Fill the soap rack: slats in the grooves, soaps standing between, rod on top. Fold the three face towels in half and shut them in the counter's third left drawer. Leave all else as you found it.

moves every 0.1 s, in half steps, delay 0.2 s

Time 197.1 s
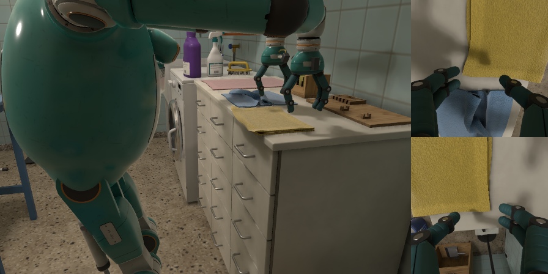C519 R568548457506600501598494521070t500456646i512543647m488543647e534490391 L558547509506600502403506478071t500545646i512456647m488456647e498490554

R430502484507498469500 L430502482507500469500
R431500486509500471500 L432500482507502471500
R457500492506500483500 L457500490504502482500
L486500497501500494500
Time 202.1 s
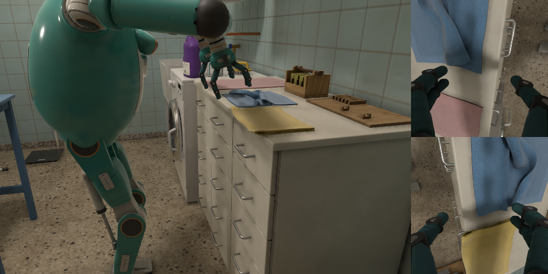C519 R525552525533594508592466521102t500440646i512559647m488559647e505494445 L515551573533594508408534480101t500560646i512441647m488442647e464495636

R496540489 L498538481
R498538491 L499536485
R499536494 L501536486
R499530496 L502528490
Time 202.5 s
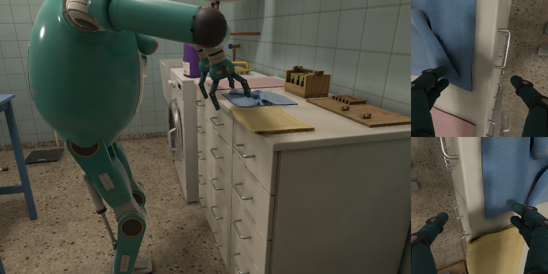C519 R524560522533594507592466520102t500440646i512559647m488559647e504498444 L515558568533594508408534480101t500560646i512441647m488442647e466499632

R500520498 L500520498
R500514500 L500516502
R500514502 L500514500
R500510500 L500510500
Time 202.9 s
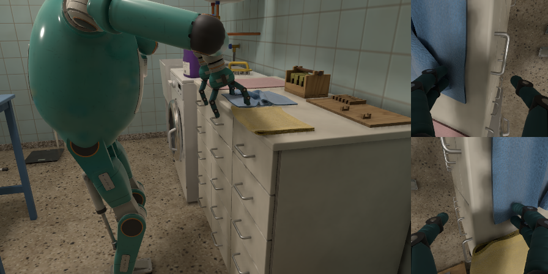C519 R524566521533594507592466520102t500440646i512559647m488559647e502502443 L515565566534594508408534480101t500560646i512441647m488441647e466504630

hold
R500504500i500499500m500499500 L500504500
hold
R498502500 L498504500m500503501
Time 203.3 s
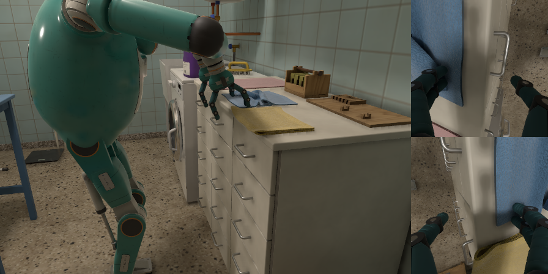C519 R524567521534594508592465520103t500440646i512560646m488560646e502503443 L515566566534594508409535480103t500560646i512441647m488439646e466504630

R488502497i500498501m500498501 L488504497
R479502495 L479502495m500504501
R473502494i500497501m500497501e500496498 L470502495
R471502493i500496501m500496501 L468502495m500507501e497498505
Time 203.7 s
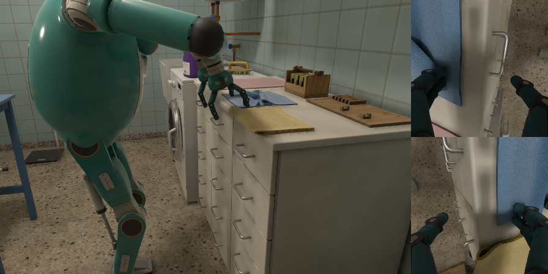C519 R523568521534594508592465520104t500440646i512561646m488561646e502503443 L514566565535594508409535480104t500560646i512441647m488437646e466504630

R469502493m500495501 L469502493
R469504491i500495501 L469502493m500508502
R471504491m500495501 L468504495m500508502
R471504493i500495501 L468502495m500509502
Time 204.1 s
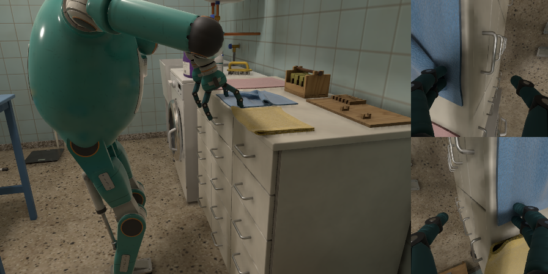C519 R517567520534594508591465520104t500440646i512561646m488561646e502502442 L507566564535594508409535480103t500560646i512441647m488438646e465505631

R469504493 L468502495
R471504493i500495501m500495501 L471502493m500510502
R481504493i500494501m500494501 L481504495
Lm500510501
